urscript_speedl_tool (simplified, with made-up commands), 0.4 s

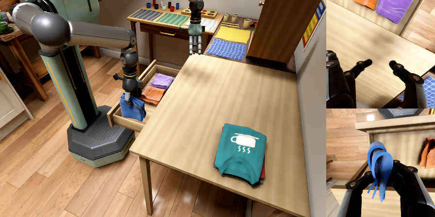R -149 667 731, -4 100 -9, 37 10 92, 8, tips 0 -14 146, 23 15 146, 0 12 147, -23 15 147. L 183 567 1076, 3 98 -21, 5 20 98, 40, tips 0 30 145, 23 -101 131, 0 -28 147, -23 -102 129. Base. Camera 1508, 0 70 72, 100 -1 0

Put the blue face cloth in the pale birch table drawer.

right: speedl(in_tool([-0.004, 0.024, 0.037, 0.10, 0.01, 0.02]), a=5)
right: rq_move(255)
right: set_thumb([0.000, 0.000, 0.000])
right: set_index([0.000, 0.000, 0.000])
right: set_middle([0.000, 0.000, 0.000])
right: set_ring([0.000, 0.000, 0.000])
left: speedl(in_tool([0.000, 0.000, 0.000, 0.00, 0.00, 0.00]), a=5)
left: rq_move(175)
left: set_thumb([0.000, 0.000, 0.000])
left: set_index([0.000, 0.000, 0.000])
left: set_middle([0.000, 0.000, 0.000])
left: set_ring([0.000, 0.000, 0.000])
set_base([0.000, 0.000, 0.000])
